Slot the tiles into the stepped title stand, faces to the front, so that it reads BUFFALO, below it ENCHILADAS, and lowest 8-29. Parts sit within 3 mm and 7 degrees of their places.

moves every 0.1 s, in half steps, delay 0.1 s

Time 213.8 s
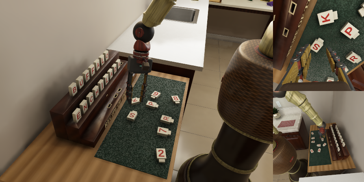C536 R502639421496597477593512534043e568485439

R498492488521410505500
R497494486520410503500
R499498485517410498500
R496500484516410496500
R496504484515410494500
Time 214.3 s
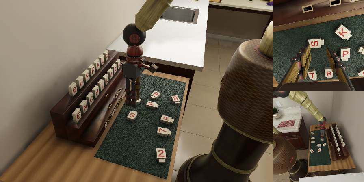C536 R501638418506600496535502594043e565487430

R496506484514410493500
R497508486512410489500
R497510486511412487500
R497512486510412485500
R497516486511412483500
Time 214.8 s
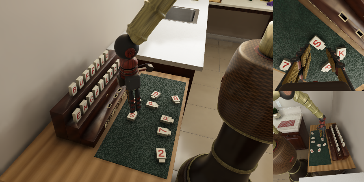C536 R499641414512598515452492587043e561493420

R498520488510418481500
R497520490509430482500
R499520494506448486500
R501520497504466491500
R504516500503482496500
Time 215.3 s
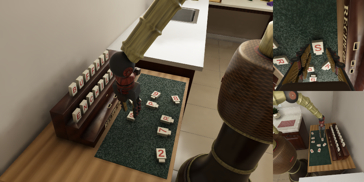C536 R498647411513594530409499541043e557502412

R502506499
R502498499
hold
hold
R505500502
R506508503
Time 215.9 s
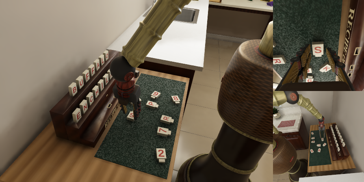C536 R498650411512594532407500536043e557504410

R505518502
R503524501498502501482
R503516501
R504504503500500500500
hold
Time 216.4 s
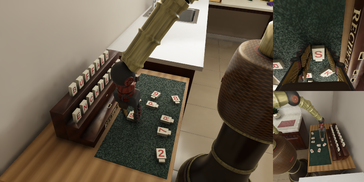C536 R498655411512594531407500537043e555508410

hold
hold
hold
hold
hold
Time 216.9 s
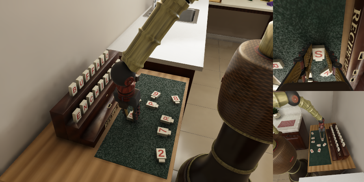C536 R498655411512594531407500537033e555508410

hold
R503492501
R503474501
R504452503499502503490
R504430512496510509500
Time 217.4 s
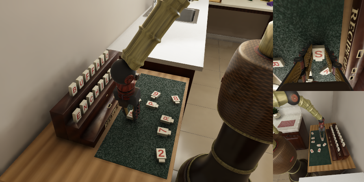C536 R498651411512594531407500537033e556506410

R503416528489520517500
R500408547482530525500e544416558
R500406564477538533500e554414569
R497412576475544538500e564416575
R495416584476548540500
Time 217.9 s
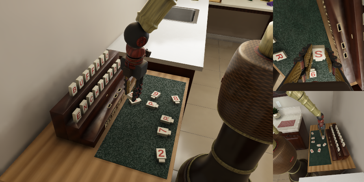C536 R497629423495599516421487560033e568484423

R497428592477548542500
R492434597478546543500
R493446603479546545500
R493456606482546548500
R493470590487536541500
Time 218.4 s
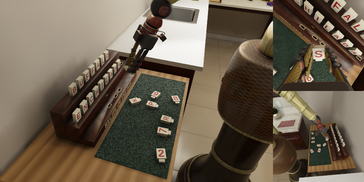C536 R495612449459591504463479591033e587466441

R495482568494526531500
R495488559495522525500e543540513
R498490560496522527500e516524517
R493496581494526535500e494526528
R491508602490532546500
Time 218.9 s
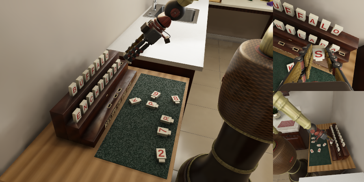C536 R493609467436576511493480598033e599471448

R486524611488534554500
R485538608487532557500
R488552585489524549500
R490556562494516540500
R492548536496510527500e453590531
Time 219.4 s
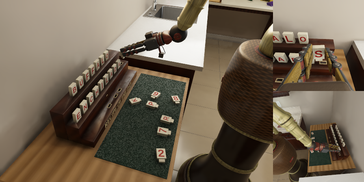C536 R488619494413543524525496597033e592491460

R493540517499504514500
R497524506e469536514
R501506502501500502500e480516509
Re488508504
R504500498
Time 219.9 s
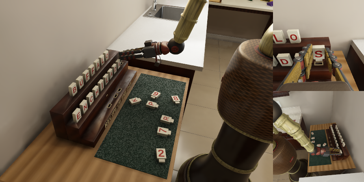C536 R486626498410534527528499596033e584504466

hold
R502496499498500501500
R502498499
R502500499
R502502499
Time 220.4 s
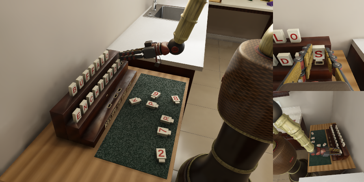C536 R486627498410534527528500596033e584504466

R502504499
R504506500
R504508500
R503506501
R503506501
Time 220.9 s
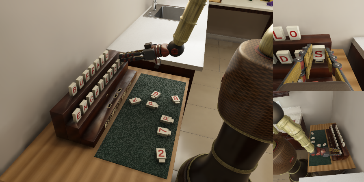C536 R486629498410534527528500596033e583506466

R503506501
R501510502
R500512500
R498516501
R498508501
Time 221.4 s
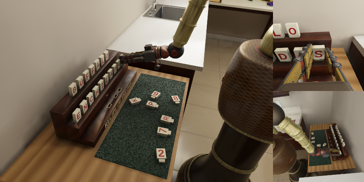C536 R487632498410534527529500596033e582509466

hold
hold
R503496501500500500500
hold
hold
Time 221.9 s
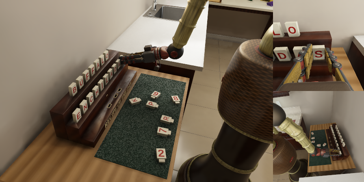C536 R486632498410534527529500596033e582510466

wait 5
R504496500500500500510
R504496500500500500509
hold
hold
hold
hold
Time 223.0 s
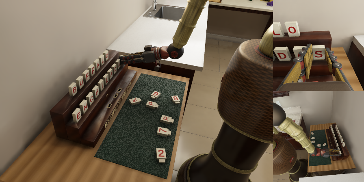C536 R487632498410534527529500596035e582509466

R504494500
R518490495
R536486490497500499500
R552484479488504490500
R564482471476508481500
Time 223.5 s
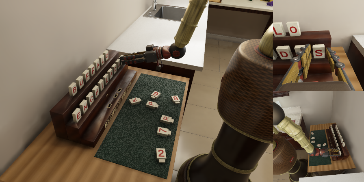C536 R490631497410535527529500596042e584507466

R574486456464514471500
R582498445455518463500
R586508441453522459500
R590512439456524455500
R591516436460524453500
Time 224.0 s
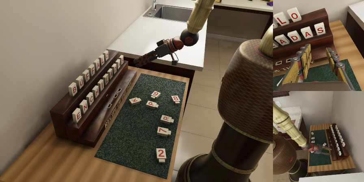C536 R510630485427565522544521587042e592485459

R590520434463526452500
R590524434467528450500
R588526435470528448500
R584528437468530449500
R577532441465534451500
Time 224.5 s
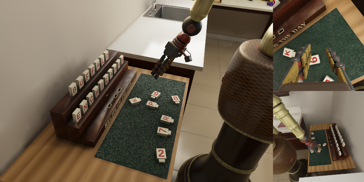C536 R534636467467594509573519565042e593472452

R568530448460538458500
R559530453455542463500
R544526463457540471500
R529524473465536476500
R518524483475526484500
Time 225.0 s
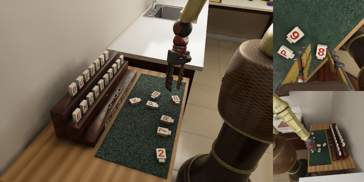C536 R550644454501598479595505531042e588480457

R514522488484516491500
R508512494
R506502499
hold
hold
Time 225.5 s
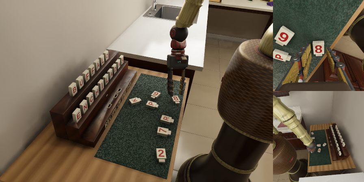C536 R552649451506594466598500518042e585486462

R501504502
R502510504500502500500
R504520503
R503524501500500500483
R504516498
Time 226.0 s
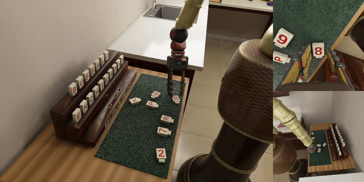C536 R553652452506594466599500517042e584488463

R502502499
hold
hold
R503498501
hold
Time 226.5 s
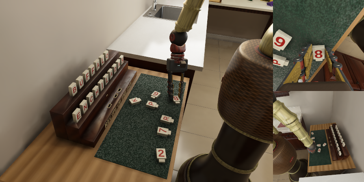C536 R553654451506594466599500517034e583490463

hold
R503494501
R503476501
R500456500501498502500
R487450493510484511500
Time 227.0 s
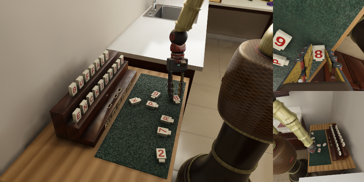C536 R553653452506594466599500517033e584489463

R475458486519468519500
R455464479528458528500
R439468474535450536500
R428472470537448539500
R422476469535450540500
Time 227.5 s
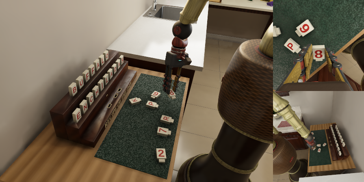C536 R543643447493599486587513547033e590478450

R416476465534454543500
R414476462535458545500
R409480460535462545500
R406482459536466547500
R403484458535470549500
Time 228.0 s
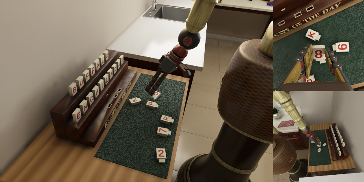C536 R519637437457590508553518583033e582475434

R402486459536476551500
R397492459534482552500
R395496460534488552500
R409502469530494548500
R430508478523500540500
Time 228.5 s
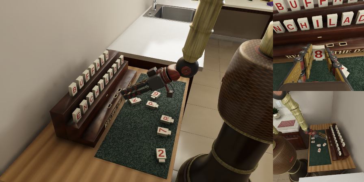C536 R491635425420556520529507596033e572494418

R453512489515502528500
R471514497508502516500
R488510504504502507500
R498502505
hold
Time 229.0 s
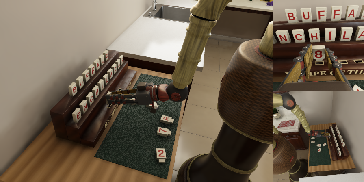C536 R478639422410535527529500596033e566513412

R504496503500500500500
R503498501
R503500501499500498500
R504502500500500496500
R505504502
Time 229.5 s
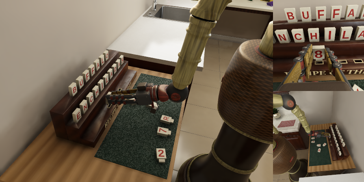C536 R478639422410535527529500596033e566513412

R505506502
R503506501
R503506501
R503506501
R503506501
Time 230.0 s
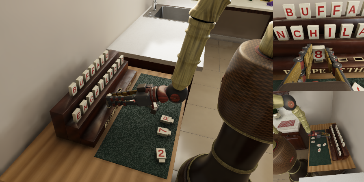C536 R478642422411536527529500596033e565514412

R503508501
R501510502
R499508503
R501504502
R501502502
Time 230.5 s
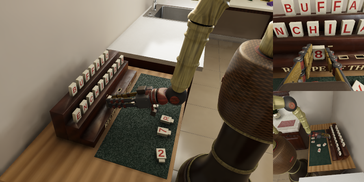C536 R478645422411537527529500596033e564517412

hold
hold
R503496501
hold
hold
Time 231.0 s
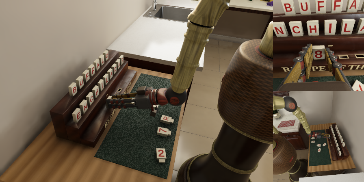C536 R478645422411536527529500596033e564517412

hold
hold
hold
hold
hold
R503496501500500500510
R503496501500500500509
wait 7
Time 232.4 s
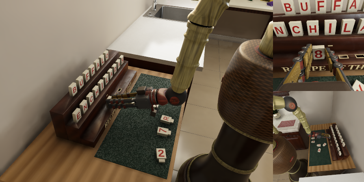C536 R478645422411536527529500596038e564517412

hold
R508494498
R524488494
R541482487496500500500
R552476475480496492500
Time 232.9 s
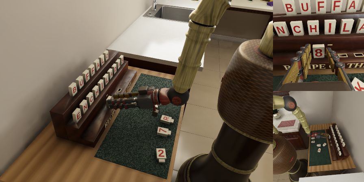C536 R481644421411537527529500596042e565516411

R556472461465492485500
R559476449450494474500
R560486439439500466500
R559492432437506461500
R561496432439510458500
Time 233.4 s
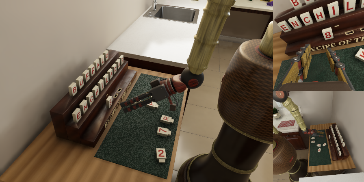C536 R497639408420560505530533589042e574497413

R557496432444514455500
R555498433450518452500
R558500433459526452500
R559504432469534451500
R552506436479534457500
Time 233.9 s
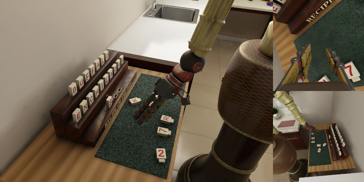C536 R512639390449585485563549561042e582483415

R539506450488530465500
R533506460494526472500
R533506460497524472500
R535514459491530466500
R535520459480538458500
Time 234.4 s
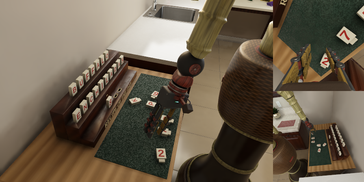C536 R522642377473596488589529536042e577478405

R531518465472540456500e491546521
R525512478467534463500
R512512485470524473500
R506514490477514483500
R503512494488508490500
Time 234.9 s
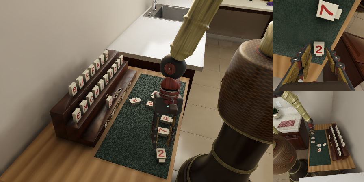C536 R527647370499595469600503504042e575487409

hold
hold
hold
hold
R503498501
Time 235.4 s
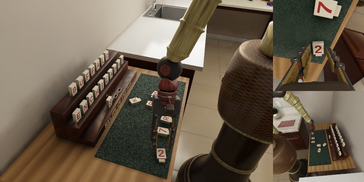C536 R527649369501594466600500502042e573490410

hold
R503500501
hold
hold
hold
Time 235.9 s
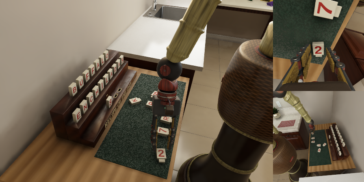C536 R527649369501594466600500502042e573490410

R502500499498500501500
R503508496
R503520496
R504526498500500500483
R503518501
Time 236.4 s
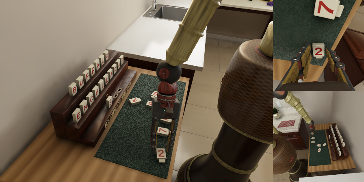C536 R527653368501594465600500502042e573493410

hold
hold
hold
hold
hold
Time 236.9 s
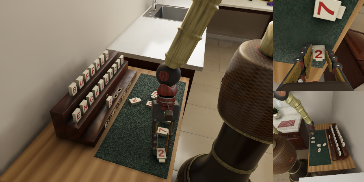C536 R527654368501594465600500502034e572495410

hold
hold
hold
R504492500
R503474501
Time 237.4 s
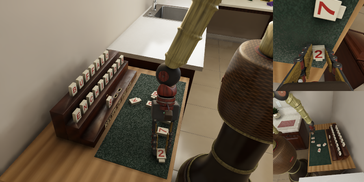C536 R527654368501594465600500502033e572495410

R502454504502498504500
R499454512514490513500
R496468518526480523500
R491478518525478525500
R491486516521480523500
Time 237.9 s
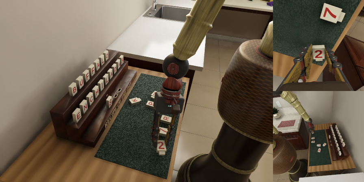C536 R526646371492597476599511512033e576486408

R491488518517482520500
R492488520516484521500
R492486523516484521500
R487486532511480521500
R481488542505480522500
